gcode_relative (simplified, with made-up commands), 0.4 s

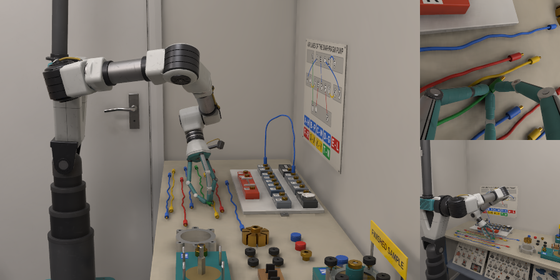R 479 -222 14, 15 -57 -81, -74 -60 29, 8, tips 0 -9 199, 13 7 200, -6 4 200. Base. Camera 350 -1933 583, 8 97 -21, 100 -8 0

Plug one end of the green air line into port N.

G91 G1 X-10.0 Y-0.7 Z18.8 A0.0 B0.0 C0.0 S0.0
M100 (thumb) 0.0 3.5 -1.2
M100 (index) -4.8 -3.4 -2.0
M100 (middle) 2.7 -1.6 -1.9
